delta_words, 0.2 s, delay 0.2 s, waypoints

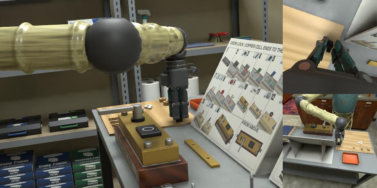R 92 341 1260, 0 100 1, 22 1 -98, 23. Camera 381, -2 21 98, 100 8 0

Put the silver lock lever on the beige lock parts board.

R left 10 up 50 near 10 tipleft 1 close 1
